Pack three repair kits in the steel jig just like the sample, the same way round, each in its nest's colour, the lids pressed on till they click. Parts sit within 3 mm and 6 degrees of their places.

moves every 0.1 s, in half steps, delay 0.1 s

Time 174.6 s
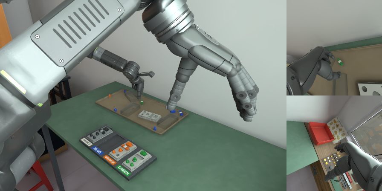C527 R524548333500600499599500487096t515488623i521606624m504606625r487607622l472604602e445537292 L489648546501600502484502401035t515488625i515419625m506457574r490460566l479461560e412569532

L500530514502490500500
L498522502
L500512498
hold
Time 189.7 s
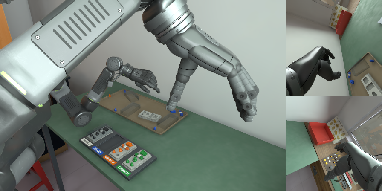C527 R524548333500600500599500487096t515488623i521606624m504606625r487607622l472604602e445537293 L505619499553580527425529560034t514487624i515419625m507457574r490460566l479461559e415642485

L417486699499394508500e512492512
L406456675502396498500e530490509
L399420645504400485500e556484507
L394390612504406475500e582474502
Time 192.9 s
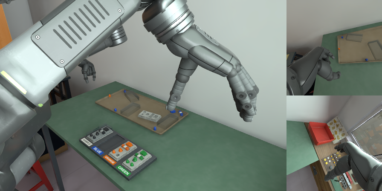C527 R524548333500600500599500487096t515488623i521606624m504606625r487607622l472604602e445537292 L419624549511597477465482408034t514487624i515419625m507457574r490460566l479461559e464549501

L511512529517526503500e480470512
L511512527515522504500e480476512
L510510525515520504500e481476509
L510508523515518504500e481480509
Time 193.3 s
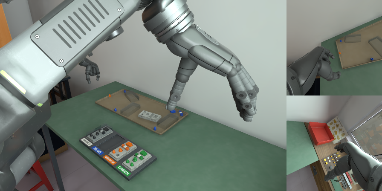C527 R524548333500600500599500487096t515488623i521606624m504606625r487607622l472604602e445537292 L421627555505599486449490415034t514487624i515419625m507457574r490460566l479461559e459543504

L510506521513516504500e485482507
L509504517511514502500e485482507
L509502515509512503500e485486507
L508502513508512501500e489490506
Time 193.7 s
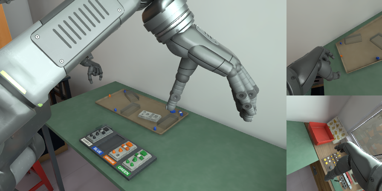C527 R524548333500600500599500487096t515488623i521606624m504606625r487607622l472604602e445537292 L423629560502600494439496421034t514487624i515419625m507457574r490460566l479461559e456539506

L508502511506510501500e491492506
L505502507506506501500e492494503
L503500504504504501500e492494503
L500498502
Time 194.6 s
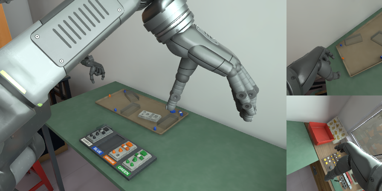C527 R524548333500600500599500487096t515488623i521606624m504606625r487607622l472604602e445537292 L425630563500600499434500425034t514487624i515419625m507457574r490460566l479461559e453537507

L516516520496500489500t500490500i500510500
L533538541488500480500t500488500i500512500
L548558557483500472500t500489500i500511500
L546576555485500472500t500496500i500505500
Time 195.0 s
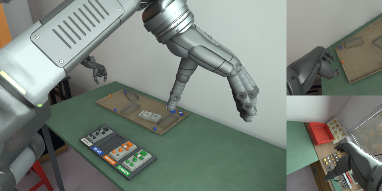C527 R524548333500600500599500487096t515488623i521606624m504606625r487607622l472604602e445537292 L430635569510599494433502425019t514477624i515430625m507457574r490460566l479461559e449539511

L536582543490500477500t500497500i500504500
L520572523496500487500t500501500i500502500
L508554509499500494500t501496499i501506499m500500499r500500499l500500499
L500532500t500498500i500501500m500500501r500500501l500499500
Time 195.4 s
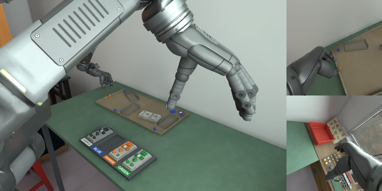C527 R524548333500600499599500487096t515488623i521606624m504606625r487607622l472604602e445537292 L437651576522597487434505425013t515474624i515435625m507457574r490460566l479461559e438550522

L500518498i500502500m499500500r500500501
Lt501495499i501505499m500500499r500500499l501500499
L500502498t500499500i500499500m500499500r500499500l501500500
Lm500500501r500499500
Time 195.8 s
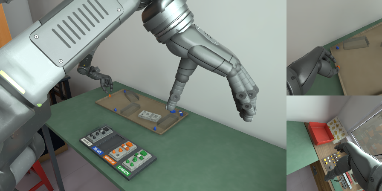C527 R524548333500600500599500487096t515488623i521606624m504606625r487607622l472604602e445537292 L437654576523597487434506425006t515469624i516440625m506457573r490460565l479461559e436553524

Lt500502501r500500501l500500501
L498496498
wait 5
L502496498
hold
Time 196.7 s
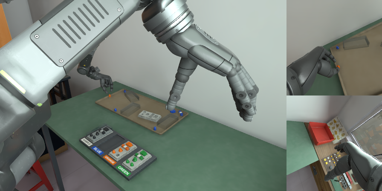C527 R524548333500600500599500487096t515488623i521606624m504606625r487607622l472604602e445537292 L437654576523597487434506425010t515471625i516436625m506457575r490460566l479461560e436553524

hold
hold
L500510498
L502524498
L500530498
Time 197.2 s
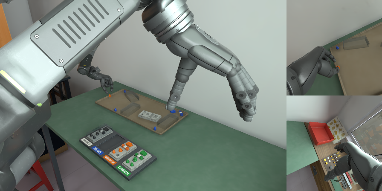C527 R524548333500600500599500487096t515488623i521606624m504606625r487607622l472604602e445537292 L438655576523597487434506425010t515471625i516436625m506457575r490460566l479461560e435553524

L500524498
L500512498
hold
hold
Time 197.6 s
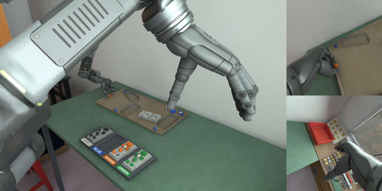C527 R524548333500600499599500487096t515488623i521606624m504606625r487607622l472604602e445537292 L438660576523597487434506425010t515471625i516436625m506457575r490460566l479461560e433556526

hold
hold
L498498498498500500500
hold
hold
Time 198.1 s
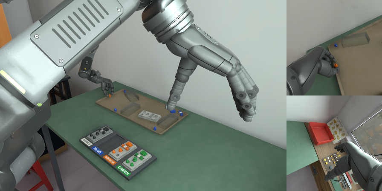C527 R524548333500600500599500487096t515488623i521606624m504606625r487607622l472604602e445537292 L438660576523596486434505425010t515471625i516436625m506457575r490460566l479461560e433556526

hold
hold
hold
hold
L500498500
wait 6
Lt500494500i500504500
hold
Lt500494500i500505500
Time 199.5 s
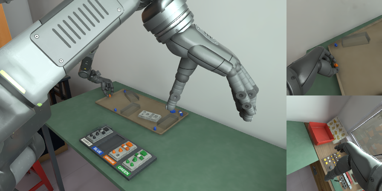C527 R524548333500600500599500487096t515488623i521606624m504606625r487607622l472604602e445537292 L438661576523596486434505425006t515468625i516438625m506457574r490460566l479461560e433556526

Lt500495500i500505500
Lt500495500i501505500
Lt500497499i500502499
Lt500493497i501506497m500500498r500500498l500500499
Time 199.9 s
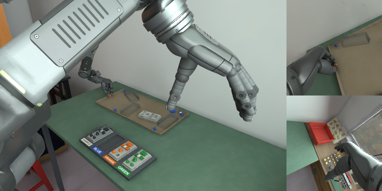C527 R524548333500600500599500487096t515488623i521606624m504606625r487607622l472604602e445537292 L438660576523596486434505425000t515464625i516441626m506457574r490460566l479461560e433556526

Lt501490496i502510496m500500497r500500497l500500497
L499496494m500500497r500500497l501500497
L502494487t501490497m500500497r500500497
L504494485i501510497m500500497r500500497l501499498
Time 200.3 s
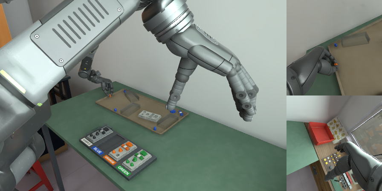C527 R524548333500600499599500487096t515488623i521606624m504606625r487607622l472604602e445537292 L438660576523596486434505425000t515463624i517442625m506457572r490460563l479461557e433556526

L504498485m500500497r500500497l500500498
L502500489t501489497m500500497r500500497l500500498
L501500494m500500497r500500497l500500498
Lm500500497l500499498
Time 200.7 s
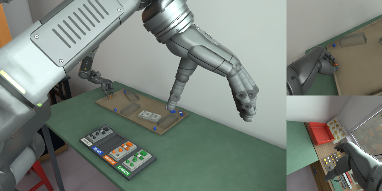C527 R524548333500600500599500487096t515488623i521606624m504606625r487607622l472604602e445537292 L439660573522596486434505425000t515463624i516442625m506456568r490460560l479460554e434555525

Lm500500497r500499498l500499498
hold
Lt501492497i501508497
Lt500497499i500503499m500500501
Lt500501500i500499500r500501501l500500501
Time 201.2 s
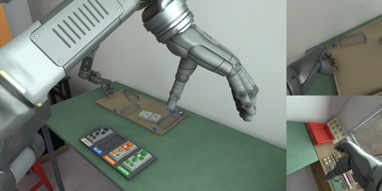C527 R524548333500600500599500487096t515488623i521606624m504606625r487607622l472604602e445537292 L439661573523596486434505425000t515463624i516442625m506456565r491459558l479459552e434555525

Lt500501500i500499500
Lt500502500i500498500
Lt500502500i500498500
Lt500506500i499494500m500500501r500500501l500501501
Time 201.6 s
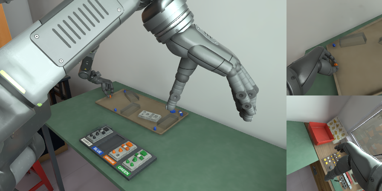C527 R524548333500600500599500487096t515488623i521606624m504606625r487607622l472604602e445537292 L439661573523596486434505425003t515466625i516440625m506456566r491460559l478459553e434555525

Lt500506500m500501503r500500502l500500502
Li499497500m500502504r499499505l500500503
Li500499500m500502504l500500503
Lm500501503r500499503l500500503
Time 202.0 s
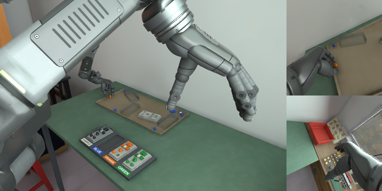C527 R524548333500600500599500487096t515488623i521606624m504606625r487607622l472604602e445537292 L439661573523596486434505425010t515471625i515435625m507458569r490460562l478460555e434555525

L500496498m500500502r500500502
L500494498m500499502r500500502
L500482498l500500501e500488498
L500470498e507480493
L500462498m500499502
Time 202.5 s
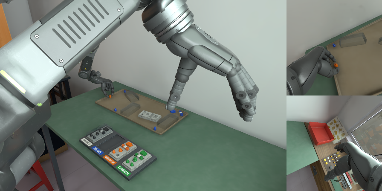C527 R524548333500600499599500487096t515488623i521606624m504606625r487607622l472604602e445537292 L439659573523596486434505425011t515472624i515434625m507458572r490459565l478460558e434554525

L500464498l501501501
L500476498
L500488500
hold
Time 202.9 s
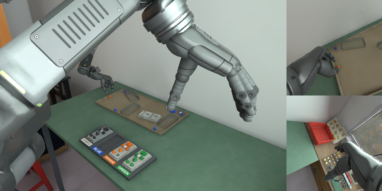C527 R524548333500600500599500487096t515488623i521606624m504606625r487607622l472604602e445537292 L439653573522597486434505425011t515472624i515434625m507457574r490459566l479460559e437550523

hold
hold
L499498496505498503500i500501500
L499498496510498508500
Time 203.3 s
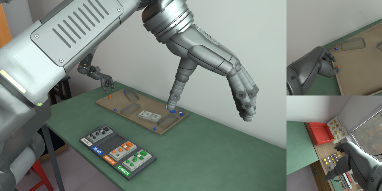C527 R524548333500600499599500487096t515488623i521606624m504606625r487607622l472604602e445537292 L439653573522597486434505425011t515472624i515434625m507457574r490459566l479461559e437550523

L501496496517500517500
L503496495522500523500
L503498495520500523500
L501502496515500518500
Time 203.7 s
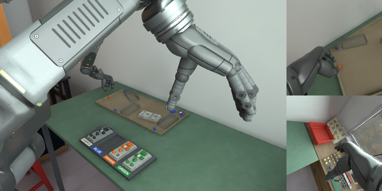C527 R524548333500600499599500487096t515488623i521606624m504606625r487607622l472604602e445537292 L439653573511599498434506425011t515472624i515435625m507457574r490459566l479461559e442548520

L501504496508500511500
L500506498
L500502498502500502500
L498500498
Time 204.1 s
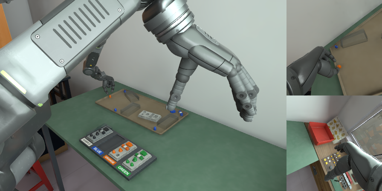C527 R524548333500600499599500487096t515488623i521606624m504606625r487607622l472604602e445537292 L439654573504600503433505426011t515472624i515435625m507457574r490459566l479461559e445547517

hold
hold
hold
L498510500
L498522500
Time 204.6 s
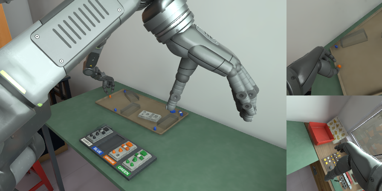C527 R524548333500600500599500487096t515488623i521606624m504606625r487607622l472604602e445537292 L439655573504600504433506426011t515472624i515435625m507457574r490459566l479461559e445547517

L498528500
L500524500
L500512498
hold
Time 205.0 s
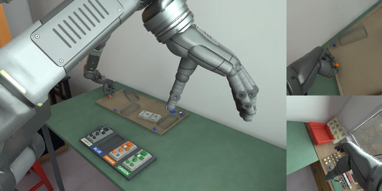C527 R524548333500600500599500487096t515488623i521606624m504606625r487607622l472604602e445537292 L439660574504600504433506426011t515472624i515435625m507457574r490459566l479461559e444551519

hold
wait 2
Lt500497500i500503500
Lt500495500i500505500
Lt500495500i500505500
